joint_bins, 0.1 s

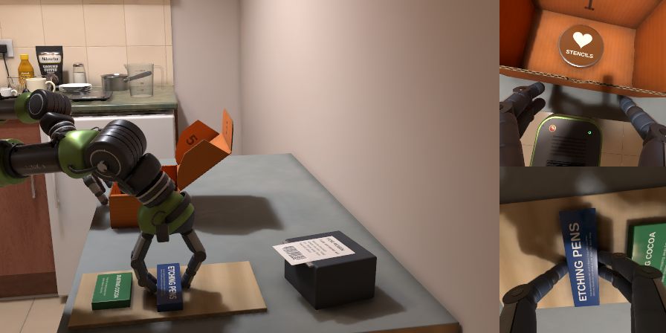R joints 27 5 95 19 -64 150, 518 -408 26, 0 0 -100, -100 0 0, 37, tips 0 -27 146, 12 27 147, -12 28 146. L joints -39 -23 120 18 -49 116, 375 2 54, 50 -1 -87, 6 -100 4, 100, tips 0 59 145, 12 -58 146, -12 -58 147. Torso joints 658. Base. Camera 522 -1218 444, 15 95 -27, 99 -16 0

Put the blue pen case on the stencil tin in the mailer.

128 128 128 128 128 128 41 128 130 127 128 126 127 128 127 128 128 128 128 128 128 128 203 128 128 128 128 128 128 128 128 128 128 128 128 128
